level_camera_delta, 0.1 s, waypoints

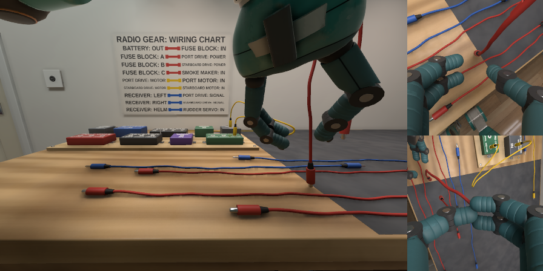R 190 -170 228, -14 91 40, 11 -39 92, 0, tips 0 -6 129, 12 3 130, -12 4 131. L 122 33 168, 47 82 32, 78 -22 -58, 26, tips 0 22 146, 12 -21 147, -12 -21 146. Base. Head 0 13. Camera 126, 0 22 98, 100 0 0

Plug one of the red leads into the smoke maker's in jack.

R500500500t500504497i500498499m500497498 L500500500501499500499t500500499i500500500m500500500 B500500500 E498499
